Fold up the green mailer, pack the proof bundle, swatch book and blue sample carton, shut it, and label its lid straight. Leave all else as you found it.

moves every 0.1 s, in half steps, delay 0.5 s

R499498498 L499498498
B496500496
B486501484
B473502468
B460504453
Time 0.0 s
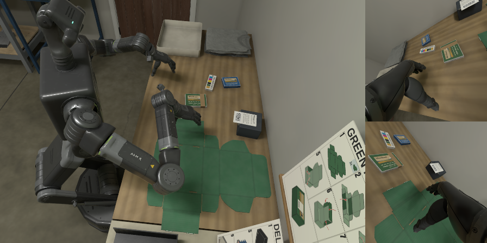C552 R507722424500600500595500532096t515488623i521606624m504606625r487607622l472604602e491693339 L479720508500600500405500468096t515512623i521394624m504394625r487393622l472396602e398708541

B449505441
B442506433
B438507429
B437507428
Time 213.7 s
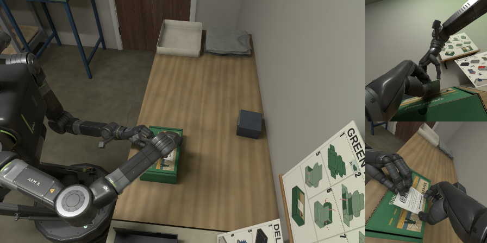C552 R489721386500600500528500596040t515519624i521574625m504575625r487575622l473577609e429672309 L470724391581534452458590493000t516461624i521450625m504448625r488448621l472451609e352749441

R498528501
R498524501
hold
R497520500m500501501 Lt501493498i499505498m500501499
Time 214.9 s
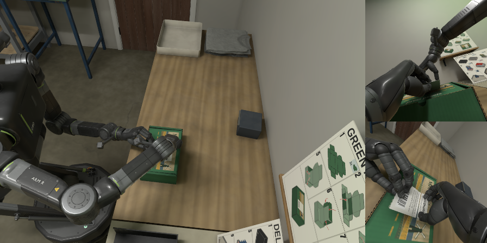C552 R489731389501600501528499596040t515518624i521572625m504573625r487575622l473577609e430677312 L469727391580537453455589493000t515462624i521450625m504448625r488447621l472451609e350750440

Rt500499500i500501500m500501500 Lt501506500i500495501r499497501l500493500
Ll501496500
Rt500498501m500501501 Lt502501500
hold
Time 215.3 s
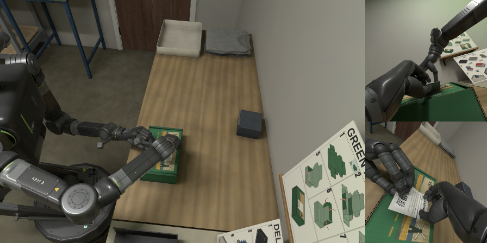C552 R489731390501600501528499596033t515524623i521572625m504573624r487575622l473577609e430677312 L469726391580537453455589493008t514467624i521445625m504442625r488442621l472446609e350750440

Rt500497501i500502501 Lt502499500
Lt502498500
hold
Lt502498501
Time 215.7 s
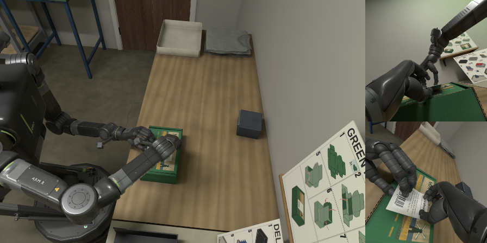C552 R489732390500600501528499596034t515524623i521572625m504573624r487575622l473577609e430677311 L469726391580537453455589493021t514474624i521438626m504438625r487437622l472436609e350750440

Lt502498501
hold
Lt501498500
L504500499t501499500
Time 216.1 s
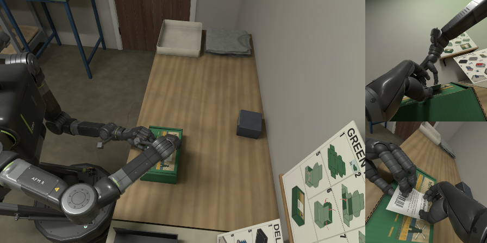C552 R489731390501600501528499596033t515524624i521572625m504572625r487575622l473577609e430677312 L469726391580537453455589493020t515473624i521438626m504438625r487437622l473435609e350750440

Lt499499500
L504500502t499498500
Rt500496501
hold
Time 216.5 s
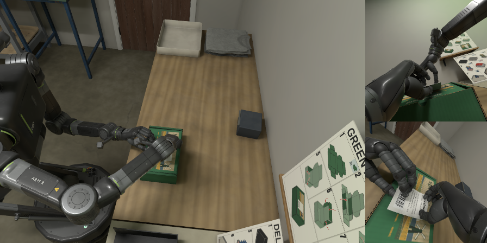C552 R489731390501600501528499596033t515524624i521572625m504572625r487575622l473577609e430677311 L469726391580537453455589493018t516471625i521438626m504438625r487437622l473435609e350750440

hold
L489500502
L477500504
L469502503
